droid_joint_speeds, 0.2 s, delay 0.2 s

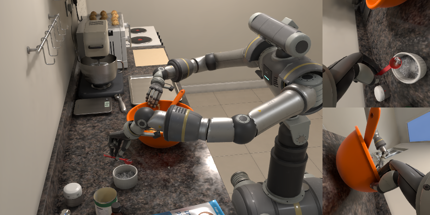R joints 65 55 -56 88 -39 48 79, 634 -161 1018, 44 56 -71, -10 81 57, 0, tips 13 30 104, 18 41 105, 3 43 105, -10 47 102, -24 41 92. L joints 94 33 -75 57 81 -52 -54, 811 227 1029, 43 31 -85, -44 89 10, 7, tips 12 -29 104, 20 -49 105, 5 -50 105, -8 -36 47, -18 -35 43. Torso joints 236. Camera 766 1288 1769, -10 -88 -46, -99 13 -3

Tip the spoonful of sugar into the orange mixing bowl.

[0.00, 0.00, 0.00, 0.00, 0.00, 0.00, 0.00, 1.00, 0.000, 0.000, 0.000, 0.000, 0.000, 0.000, 0.000, 0.000, 0.000, 0.000, 0.000, 0.000, 0.000, 0.000, 0.000, 0.25, -0.04, 0.03, 0.35, 0.02, -0.40, -0.29, 1.00, 0.000, 0.000, 0.000, 0.000, 0.000, 0.000, 0.000, 0.000, 0.000, 0.000, 0.000, 0.000, 0.000, 0.000, 0.000, -0.001]
